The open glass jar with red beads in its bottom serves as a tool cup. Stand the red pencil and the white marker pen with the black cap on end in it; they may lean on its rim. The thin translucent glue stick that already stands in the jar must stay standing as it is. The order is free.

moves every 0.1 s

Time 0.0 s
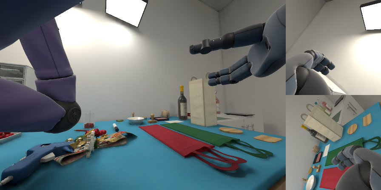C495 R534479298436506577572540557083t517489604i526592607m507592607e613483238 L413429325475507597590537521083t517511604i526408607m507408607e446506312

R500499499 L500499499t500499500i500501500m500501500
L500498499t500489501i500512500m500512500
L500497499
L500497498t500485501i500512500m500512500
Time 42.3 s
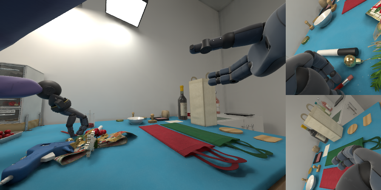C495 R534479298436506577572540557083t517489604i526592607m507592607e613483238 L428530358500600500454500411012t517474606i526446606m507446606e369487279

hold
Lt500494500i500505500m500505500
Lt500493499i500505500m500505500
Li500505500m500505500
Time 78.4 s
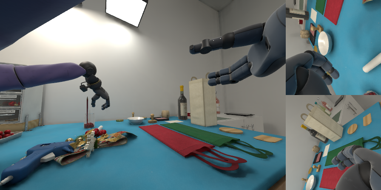C495 R534478294436506576572540557083t517489604i526592607m507592607e613482235 L439502379455577544416481449032t517484606i526436606m507436606e391485298

L503509494489509489500
L503509495489509489500
L503510495489509489500
L503510495489509489500
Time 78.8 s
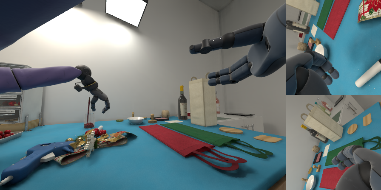C495 R534478294436506576572540557083t517489604i526592607m507592607e613482235 L441507377475590536408488464032t517484606i526436606m507436606e391487298

L503510495490509489500
L503508495491508490500
L502508495491507492500
L502507496492506493500e508501505
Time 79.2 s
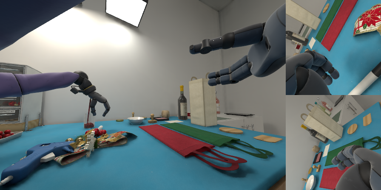C495 R534478294436506577572540557083t517489604i526592607m507592607e613482235 L442512375492597524403498476032t517484606i526436606m507436606e393489299

L502506496494506494500
L501503497495504495500
L501501498497502497500
hold
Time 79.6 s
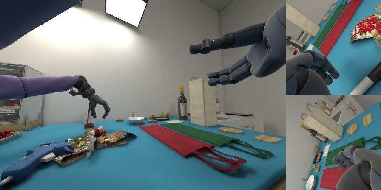C495 R534478295436506576572540557083t517489604i526592607m507592607e613482235 L443514374501599517402504483032t517484606i526436606m507436606e394490300

hold
hold
hold
hold
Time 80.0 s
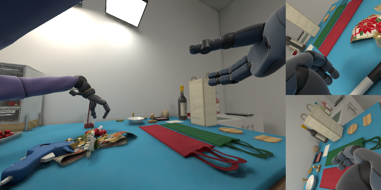C495 R534478294436506576572540557083t517489604i526592607m507592607e613482235 L443514374501599517402504483032t517484606i526436606m507436606e394490300

hold
hold
hold
hold
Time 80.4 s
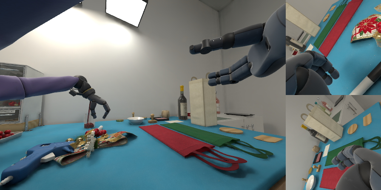C495 R534478294436506576572540557083t517489604i526592607m507592607e613482235 L443514374501599517402504483032t517484606i526436606m507436606e394490300

hold
hold
hold
hold
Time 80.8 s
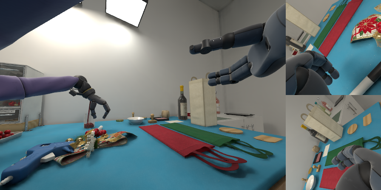C495 R534478294436506576572540557083t517489604i526592607m507592607e613482235 L443514374501599517402504483032t517484606i526436606m507436606e394490300

hold
hold
hold
hold
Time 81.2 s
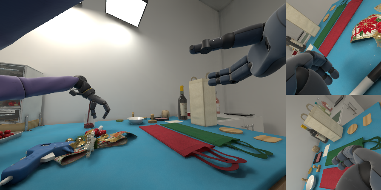C495 R534478294436506576572540557083t517489604i526592607m507592607e613482235 L443514374501599517402504483032t517484606i526436606m507436606e394490300

hold
hold
hold
hold
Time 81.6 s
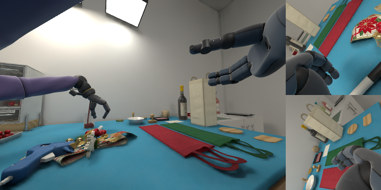C495 R534478294436506576572540557083t517489604i526592607m507592607e613482235 L443514374501599517402504483032t517484606i526436606m507436606e394490300

hold
hold
hold
hold
